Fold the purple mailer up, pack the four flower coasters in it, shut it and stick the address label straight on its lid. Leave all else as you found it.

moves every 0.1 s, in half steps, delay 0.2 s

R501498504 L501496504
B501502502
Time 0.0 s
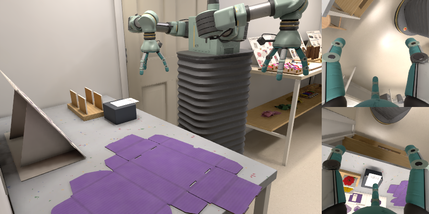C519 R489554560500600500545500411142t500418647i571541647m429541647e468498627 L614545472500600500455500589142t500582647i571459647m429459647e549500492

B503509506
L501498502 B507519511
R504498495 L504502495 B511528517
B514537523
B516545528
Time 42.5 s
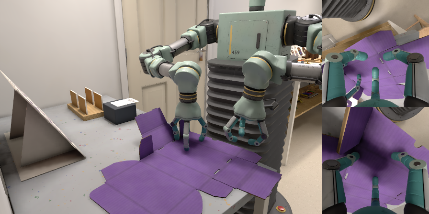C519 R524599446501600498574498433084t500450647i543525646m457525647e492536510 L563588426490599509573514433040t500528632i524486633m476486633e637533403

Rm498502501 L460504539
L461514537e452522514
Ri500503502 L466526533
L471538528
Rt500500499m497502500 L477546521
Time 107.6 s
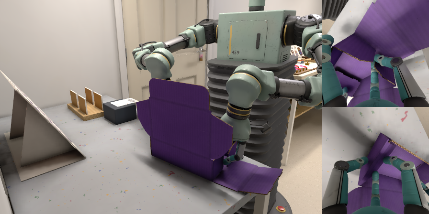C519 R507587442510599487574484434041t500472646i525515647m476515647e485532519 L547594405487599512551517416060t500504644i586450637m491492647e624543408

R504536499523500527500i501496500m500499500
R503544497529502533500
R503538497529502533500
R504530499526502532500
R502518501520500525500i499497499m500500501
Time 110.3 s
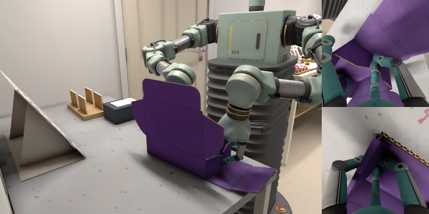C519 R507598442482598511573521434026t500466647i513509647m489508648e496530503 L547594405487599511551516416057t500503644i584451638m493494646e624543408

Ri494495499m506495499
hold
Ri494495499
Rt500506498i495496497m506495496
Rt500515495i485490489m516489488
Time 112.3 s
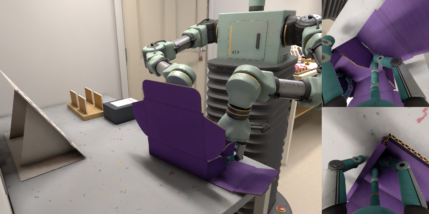C519 R507597442484598511572519434042t500460646i522510646m480510646e497530502 L547594405487599511551516416057t500503644i584450637m493494647e624543408

R484416515484500475500t500504501
R479440521490500480500t500506501i501502500
R476468524494500487500t500506500
R474488525t500504500
R481508520
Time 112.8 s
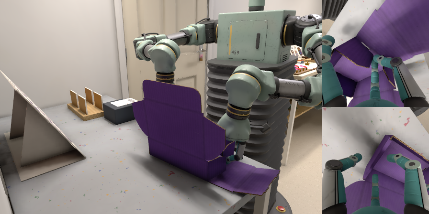C519 R503580445499600500573501432064t500458647i534520647m466519647e486521513 L546594405487599511551516416057t500503644i584450637m493494647e624543408

R489522514 Li500500499
R498528507
R499526504
R499526504
R499526504m500501501
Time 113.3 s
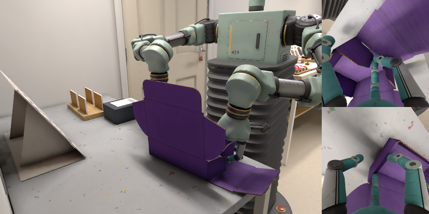C519 R500582447500600499573499432063t500460647i534520646m466519646e485523516 L547594405487599511551516416057t500503644i584451637m493494647e624543408

Ri501501502m500502501
hold
hold
Rm499503502
Ri500502503
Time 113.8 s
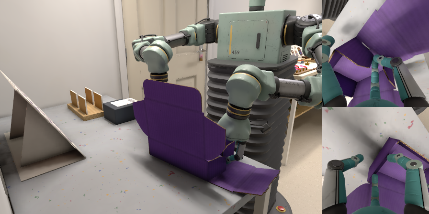C519 R501582447501600498573498432063t500460647i535519645m466519646e485524517 L547594405487599511551516416057t500503644i584450636m492494647e623543408

R499518504 L501492502
R503496503 L501466504
R513480494i500502503m498504502 L503438503
R539482469503498503500 L504418505
R559494453i500501500m500501500e541504442 L506420507
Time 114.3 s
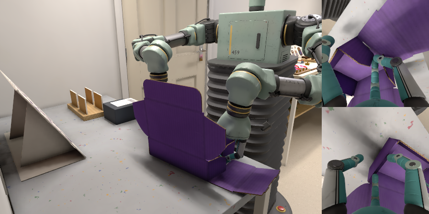C519 R501581447501600499573499432064t500460647i535520648m465521647e485522516 L547590405487599511551516416057t500503644i584450636m493494647e624541407

R551526462i500499499m501498499 L506446507
R528554481i500499498 L506472505
R505572496
R499576502
R499580502
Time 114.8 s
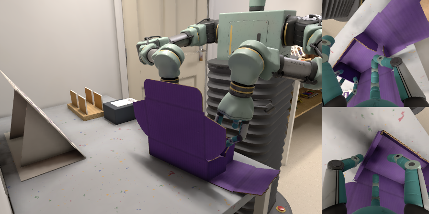C519 R509586440500600500574500432064t500460647i535520647m466520647e490525508 L548580406487599511551516416057t500503644i584450636m493494647e624534405

R501578504
R503554503 L501498502
hold
hold
Rm499502501
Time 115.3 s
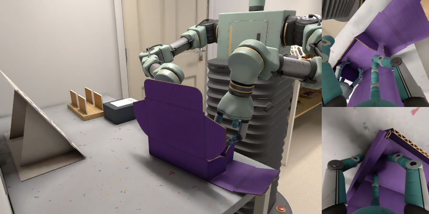C519 R509599439500600499574499432063t500460647i535519645m466519646e493535509 L548579406487599511551516416057t500503644i584450636m493494647e624534405

Ri500502502
hold
Rm499503502 Lt500502501i499501502m502503498
Ri499503503 Lt500508500i496503505m493498500
Lt500508499i487509508
Rm498504502 Lt500508499i487508508m494497500
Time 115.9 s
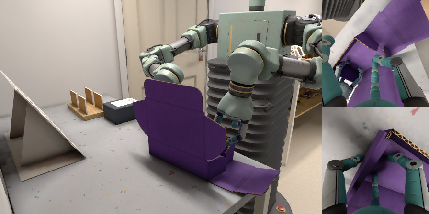C519 R509599439501600499574498432063t500460647i535519645m466519646e493535509 L547580406487599511551516416058t500504644i584451637m492494647e624534405

Lt500512501i486508507m494496499
Ri500504503m498504502 Lt500514502i486508505m494496499
Lt500515503i486508505m494496500
Lt500515502i486509504m492496501
Rm498505502 Lt500515501i486509503m491495501
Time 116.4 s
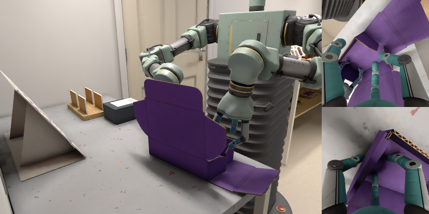C519 R509599439501600499574498432063t500460647i535519646m466519646e493535509 L547580406487599511551516416062t500522645i565462647m483490646e624534405

Ri500504502 Lt500513500i488507501m491495500
Lt500508500i491505500m491495500
Ri500505502m497505502 Li493503499m491495500
Li494503499m492496500
Li494503499m495497500
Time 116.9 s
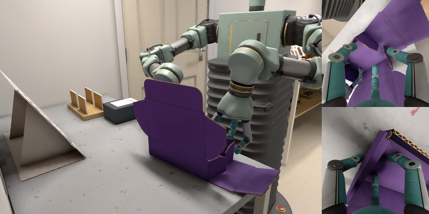C519 R509599439501600499574498432063t500460647i535519647m466519647e493535509 L547580406487599511551516416070t500541646i547473650m471483646e624534405

Li495503498
Li495503498
Rm496506501 Li496503498
Ri500505502 Li496502498
L498500501
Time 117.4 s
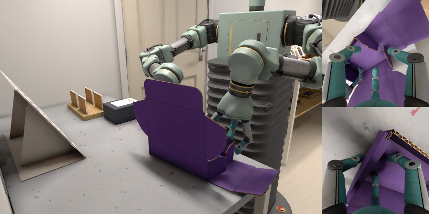C519 R509599439501600499574498432063t500460647i534519647m466519647e493535509 L547580406487599511551516416068t500541647i538478647m465480646e624534405

hold
Ri501505502
L500498500
hold
L498496499501500502500t500499500i499501500m501501500
Rm495506502 L491494497505494511500t500495499i495503499m506503499
L483490493508490520500t500499500i500501500m501500500
L480488489512486526500i500500501
L480492489515486529500i502499501
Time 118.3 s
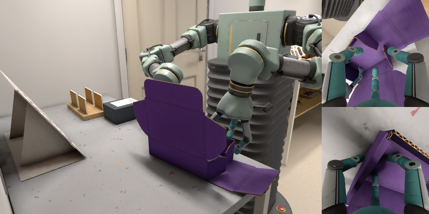C519 R508599439501600499574498432064t500460647i535520647m466520646e493535509 L546579406484598513552519417060t500539646i533481646m467481646e625535405

L489520491521490529500
L493546496524496530500m499500500
L480544516517500522500
Ri501505501 L466522531508502512500
Rm494506501 L477492521501500502500
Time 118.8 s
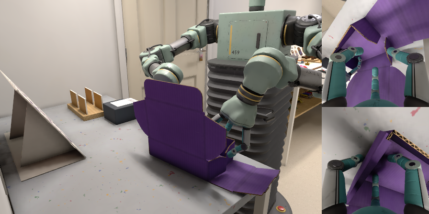C519 R508599439501600499574498432063t500460647i534520647m466520647e493535509 L542583404463590524551542425064t500540647i535480647m466480646e631545407

L510478491498496494500
L547474463502488485500
Ri501505502 L569476450503482476500
L579482445506476471500
R501522504m494506502 L577486443504478472500e525462484
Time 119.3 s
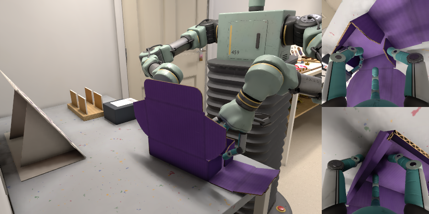C519 R508599440501600499574498432064t500460647i535520646m466520646e493535509 L543581404463590524555542428064t500540647i535480647m465480646e632541406

L575508444502484479500
L573530445
Ri501505503 L573544445498498492500
Rm493506503 L568546448496500495500
L545530463
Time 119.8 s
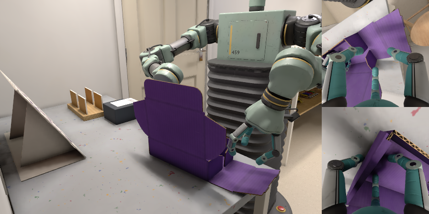C519 R508599439501600499574498432064t500460647i535520646m466520646e493535509 L560582391475594522569533436064t500540647i535480647m465480646e641538404

hold
Rm493506502
hold
hold
Ri502505502
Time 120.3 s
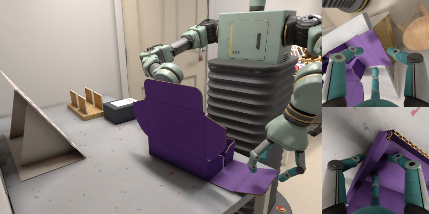C519 R508599439501600499574498432063t500460647i534520647m466520647e493535509 L568588385477595521570531436064t500540647i535480647m465480646e644539404

Rm492506502
L496518501
Ri502506502 L494548502
Rm492507502 L488558508500502500500
L480542518
L474510525
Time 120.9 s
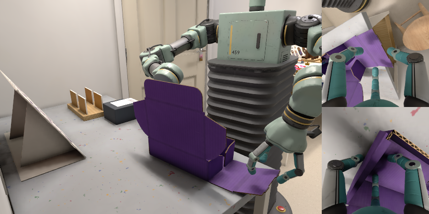C519 R508599439501600499574498432063t500460647i535520647m466520647e493535509 L567592386477595521570531435064t500540647i535480647m465480646e643542405

Rm491507501 L473486527
L475464522
L473446523
L469430530
L460414539
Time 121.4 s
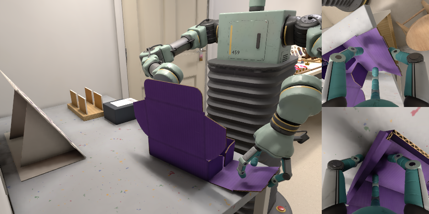C519 R508599439501600499574498432064t500460647i534520646m465520646e493535509 L562592390477595521569531435064t500540647i535480647m465480646e640542405

Rm492506502 L446410550t500499500
L434414559
L425430569t500498500
L419448577
Rm493505502 L415468580t500497500
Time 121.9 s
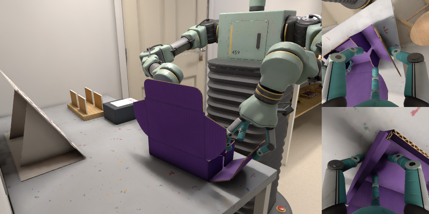C519 R508599439501600499574498432064t500460647i534520646m465521646e493535509 L552575400477595521569531435065t500541647i535480647m465480646e631532403

L414482582e414496520
L449486547
L507480494t500498499
Ri503506502 L561478440
Rm493504502 L591484414501500504500
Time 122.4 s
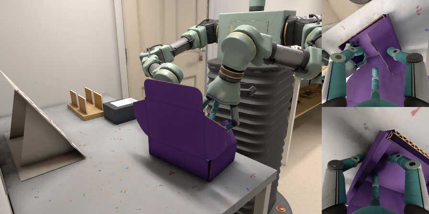C519 R508599439501600499574498433065t500460647i535520646m465521646e493535509 L536569415477595521569531435064t500540647i535480647m465480646e619529405

L598492408500500508500
L596496409500500508500t500501500
Rm493504502 L586500418500500508500
L572506432502500506500
L559512445503500503500
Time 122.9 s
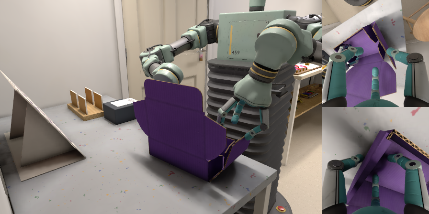C519 R508599439501600499574498432064t500460647i535520646m465521646e493535509 L555566397473594521568534435063t500539646i535480647m465480646e638528401

L552514451503500503500
Rm494503502 L539510463
L523506479
hold
L500498500500500500500
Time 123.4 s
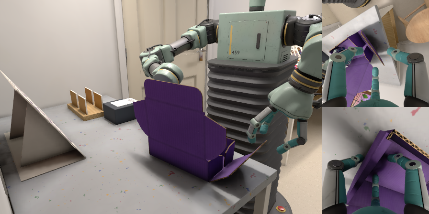C519 R508599439501600499574498433064t500460647i535520646m465521646e493535509 L567568386470593523567537436063t500539646i535480647m465480646e646530401

hold
Li499501500m501500500
Ri502507502 L500510500t500492500i492505500m508504500
L503526497t500489500i490506500m510506500e495524506
L503550497502500501500t500499500i498501499m501501500
L500568500506500505500t500493498i490506496m509506497
